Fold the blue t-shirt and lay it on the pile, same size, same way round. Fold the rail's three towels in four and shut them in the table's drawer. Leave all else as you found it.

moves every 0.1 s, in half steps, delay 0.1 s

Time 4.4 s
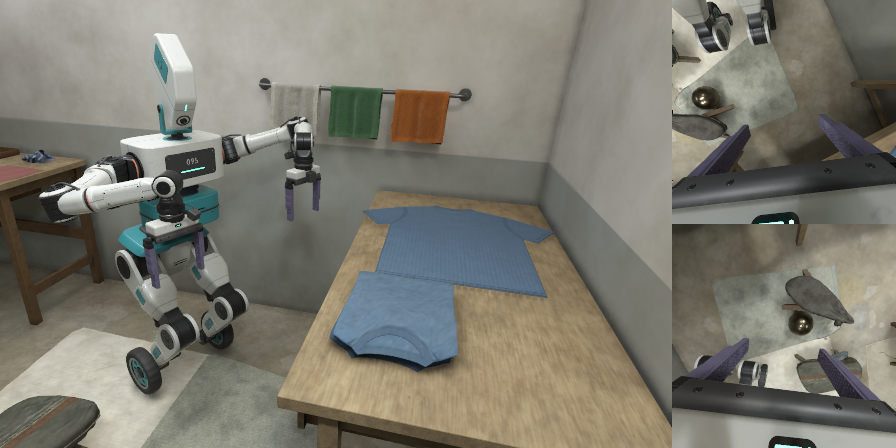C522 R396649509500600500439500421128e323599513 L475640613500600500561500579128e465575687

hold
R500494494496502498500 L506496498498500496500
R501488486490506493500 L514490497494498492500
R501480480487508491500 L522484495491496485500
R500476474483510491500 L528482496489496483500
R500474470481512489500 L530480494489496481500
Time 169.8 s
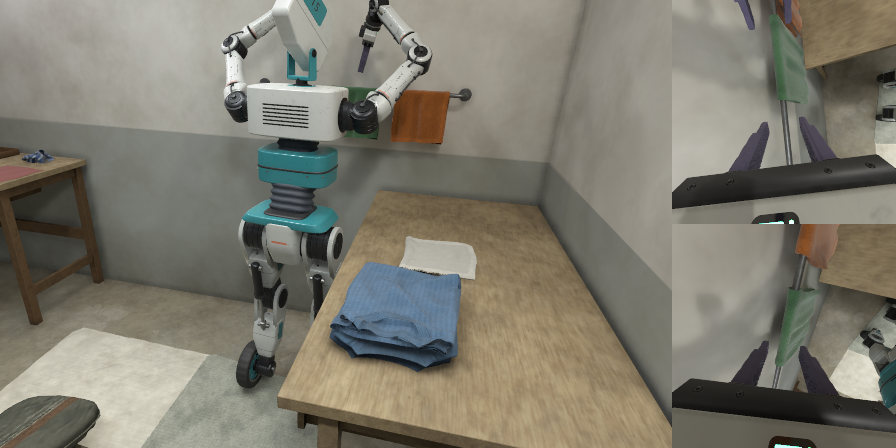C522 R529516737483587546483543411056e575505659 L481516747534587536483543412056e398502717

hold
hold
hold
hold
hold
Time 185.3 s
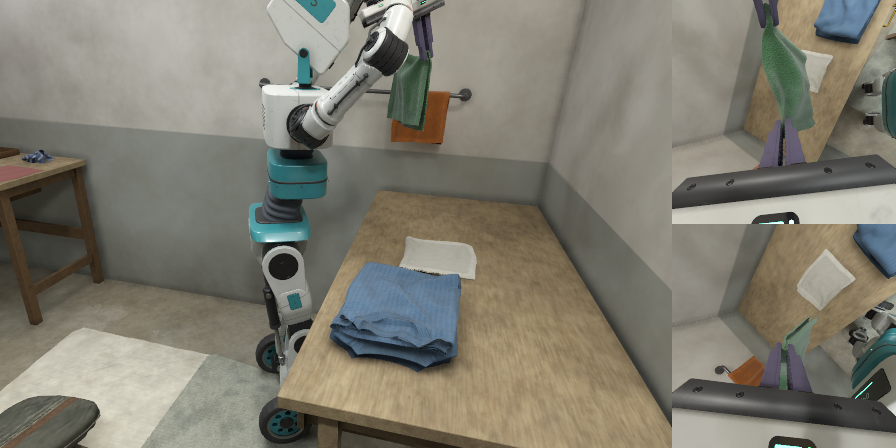C522 R567502584532587537413542474010e528499513 L553502630546588487413542474005e498488695

B500500486
R502500502 L500500502
hold
R500500502
hold
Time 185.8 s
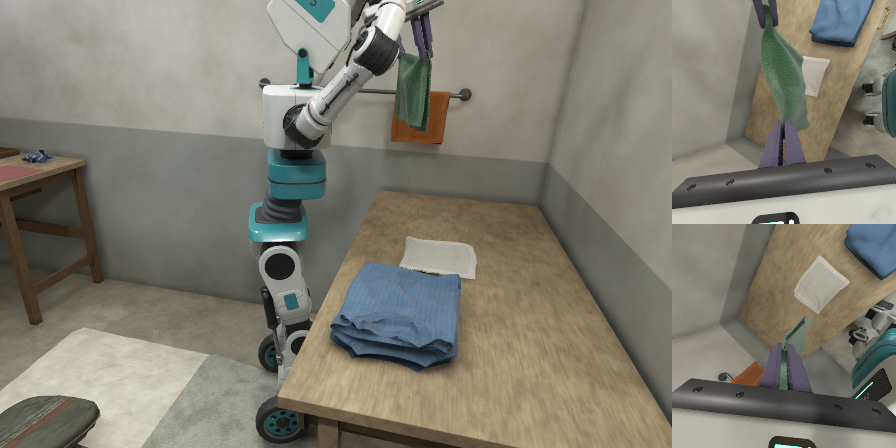C522 R566502580533588535412542478010e523499510 L555502626546588485412542478005e502488693

hold
hold
hold
hold
hold
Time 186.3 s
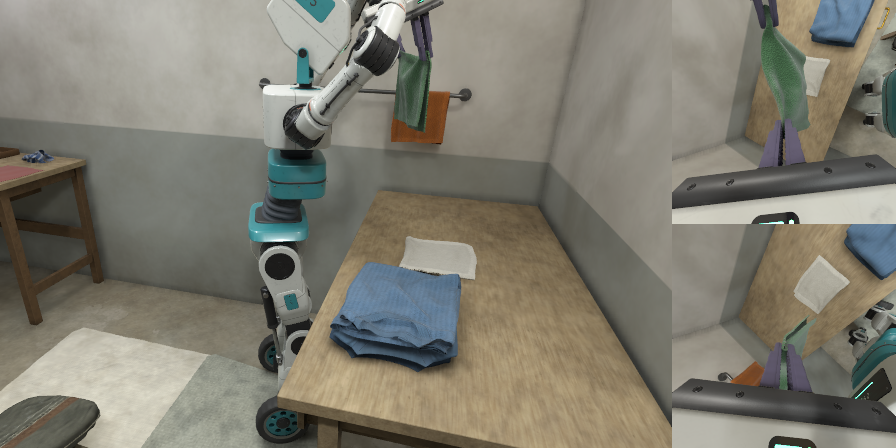C522 R566502580533588535412542478010e523499510 L555502626546588485412542478005e502488693

hold
hold
hold
R500508500e500506500 L500506500e500508500
R500520500e500520500 L500520500e500520500
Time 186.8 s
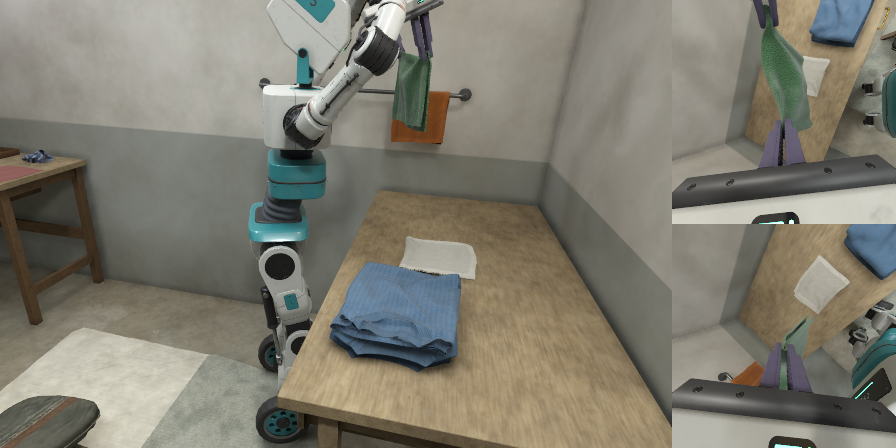C522 R566502580533588535412542478010e523499510 L555502626546588485412542478005e502488693

R500534500e500534500 L500534500e500534500
R500546500e500544498 L500546500e502542504
R500552500e502548494 L500552500e502546506
R500548500e502544496 L500548500e502544504
R500540500e500540500 L500542500e500540500
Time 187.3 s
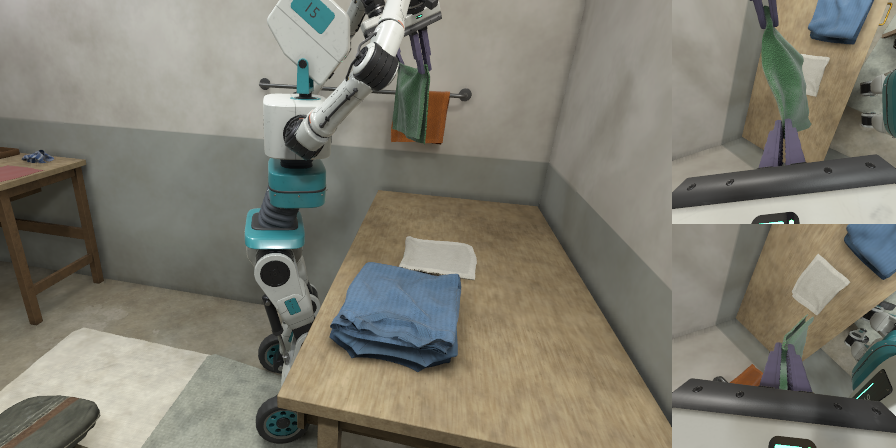C522 R566513580533588535412542478010e523509509 L554513626546588485412542478005e503498694

R500536500e500538502 L500536500e500540498
R500538500e500538502 L500538500e500540498
R500540500e500540500 L500542500e500540500
R500538500e500540500 L500538500e500540500
R500536500e500538502 L500534500e500538498
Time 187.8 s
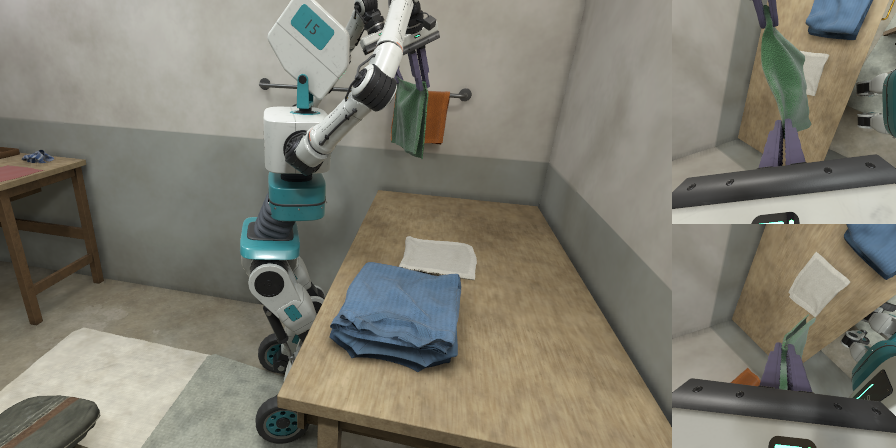C522 R566524580533588535412542478010e524520509 L555524626546588485412542478005e503509694

R500528500e498532508 L500526500e498534492
Re498518508 L500514500e496520492
R498502500
L498500500
hold
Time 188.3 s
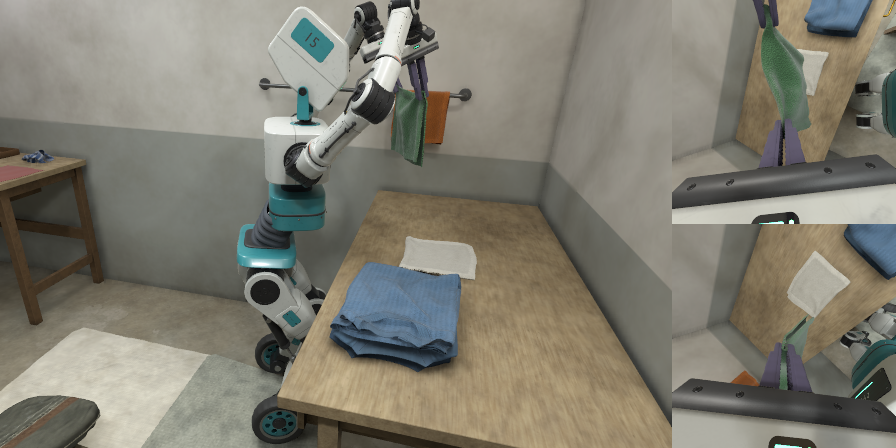C522 R566530580533588535412542478010e523527510 L555530626546588485412542478005e502516693

hold
hold
hold
hold
hold
hold
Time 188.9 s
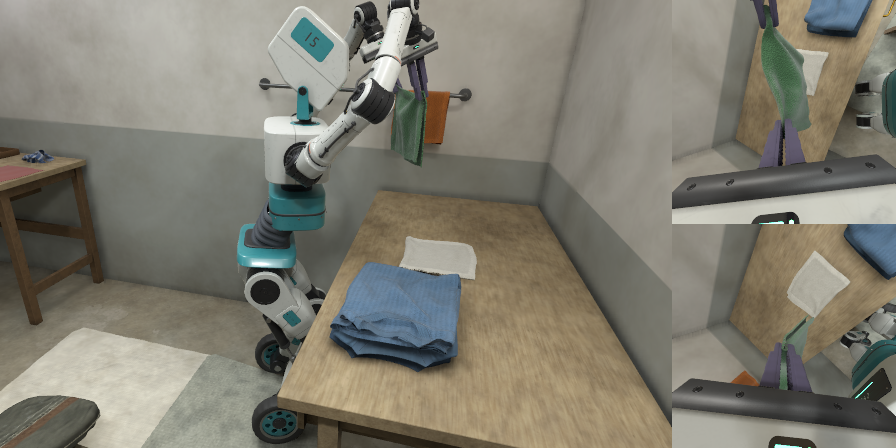C522 R566530580533588535412542478010e523527510 L554530626546588485412542478005e502516693

hold
hold
R513510509500502500500 L515512509500502500500
R529522518500504498500 L535522518500506498500
R541530524500506498500 L548530527500506498500
R546532527500506498500 L552532529500506498500
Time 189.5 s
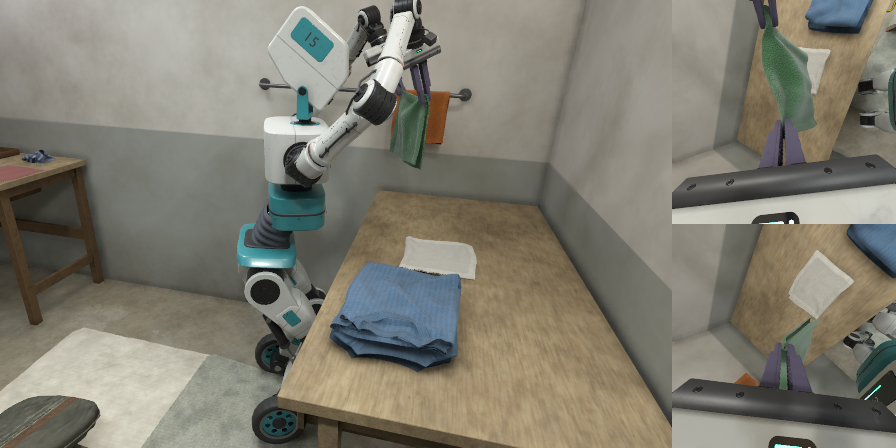C522 R570533582535587534412543480010e525527511 L560533629546587483412543481005e504518695

R550534529500506498500 L558532532500506498500
R554536533500506498500 L566534536500506498500
R558538536500506496500 L572538538500506498500
R562540538500506496500 L574540540500506496500
R564542538502506498500 L578542543500506496500
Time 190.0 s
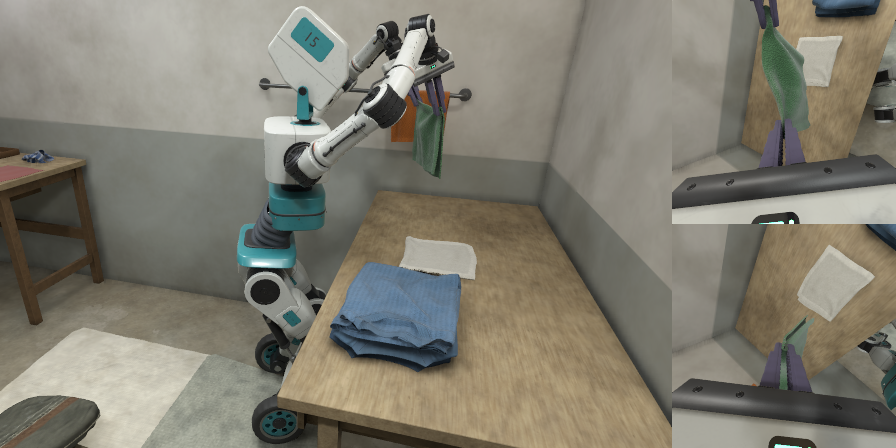C522 R585543591538587532412544485010e531530516 L577543639546587481411544485005e510526702

R566542540502506498500e524508530 L580544543500506498500
R568544540500506496500 L581546545502506498500
R568546538500506496500 L579546545502506496500
R568548540500506498500 L580546543500506496500
R566550540500506498500 L580548543500506496500
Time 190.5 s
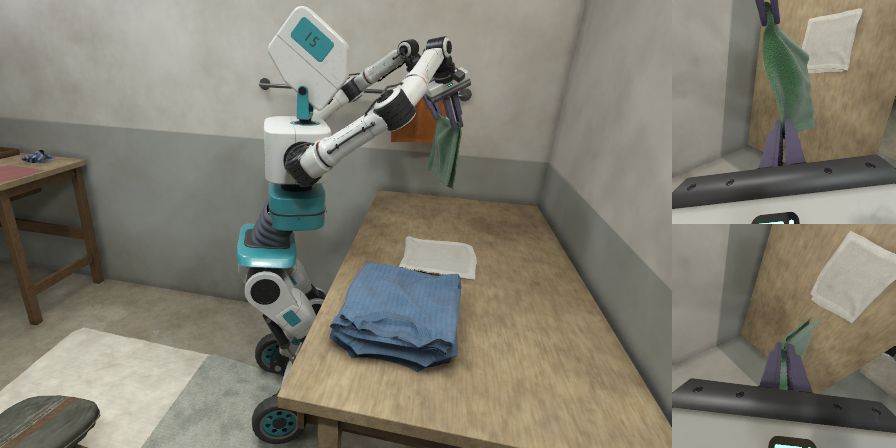C522 R604556602541586530412546490010e539533525 L599556651547586479412546491005e517536705

R564550538500506496500 L576550543
R560550536502506496500 L572550538500504496500
R556550533502504496500 L568550536500506496500
R554552531500506496500 L564552534500506498500
R548552529500506498500 L558552532500506498500
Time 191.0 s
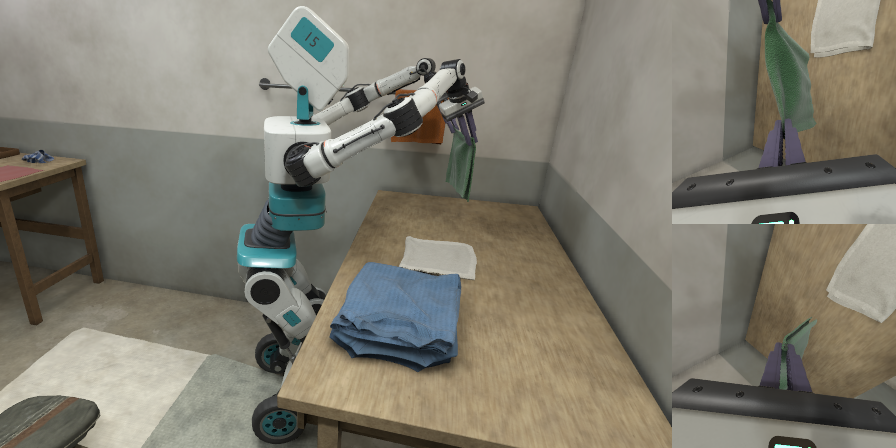C522 R621570612545585528412548495010e546539537 L619570662547585476412547495005e524546703

R540552526500506498500 L550552527502506496500
R535552520500506496500 L541550522502506496500
R527550516500506496500 L533550518500506496500
R519550511502506498500 L523552513500504496500
R510552509502504498500 L513552509500504498500
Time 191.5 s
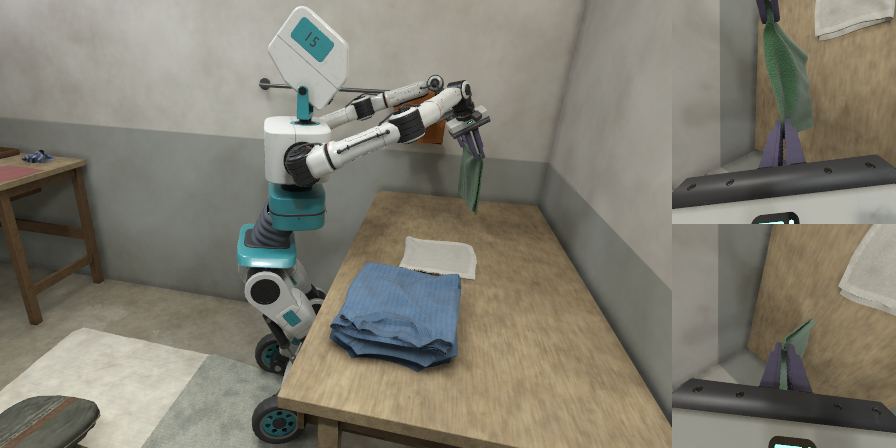C522 R630584618548584525413549501010e551546545 L631584668548584473413549500005e530554699

R500552502500502498500 L502550504500504498500
R490552499500500498500 L492552500500502496500
R480556499500500496500e500508474 L480554501e477524555
R472556500 L470556500500500498500
R466556500500500498500 L466556500500500498500
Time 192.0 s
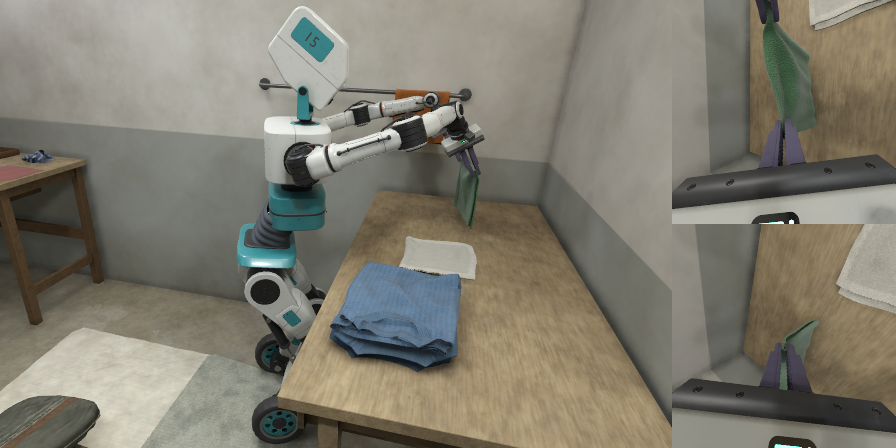C522 R628600619551583525415552502010e552550541 L630599669550583473415552502005e527561708

R464556500498500498500 L464558502500502498500
R458556501498500496500 L460556502498502496500
R452556501500500496500 L452556501498500494500
R446556501500500496500 L444556501500500494500
R442556501500500496500 L440556500500502496500
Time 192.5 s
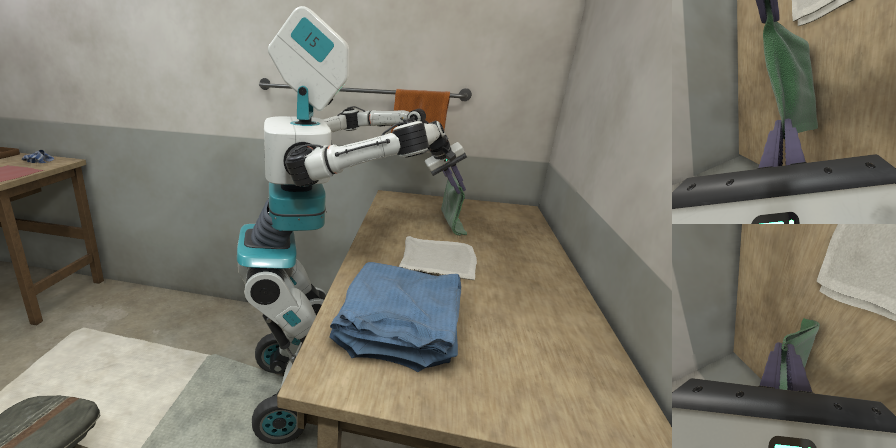C522 R617615619554581524417555502010e552553534 L618615669553580473417556502005e518569722

R436556502498500496500 L436556500500502496500
R434554502498500496500 L434554502500500496500
R436550500500500496500 L436550500500500496500
R440548500500500496500 L440548500498502494500
R444546501500500496500e505512510 L442546501e454514527
